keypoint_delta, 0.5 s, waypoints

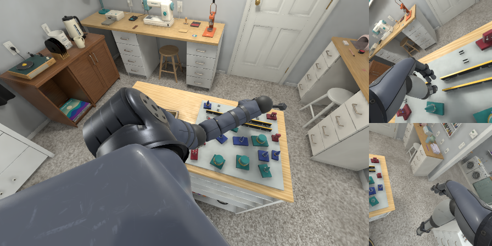R 447 238 37, 0 100 0, 88 0 47, 96, tips 15 -12 123, 21 106 124, 4 106 125, -13 107 122, -28 104 102. L 332 631 509, -1 100 0, -5 0 -100, 13, tips 15 -33 125, 24 -61 125, 6 -61 126, -10 -40 66, -21 -39 59. Base. Head 62 54. Camera 1575, 0 81 58, 100 0 0

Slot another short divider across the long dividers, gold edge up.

R500500500 L586527499494500497512500503t500500500i500500500m500501500r500500500l500500500 B500500500 E500500
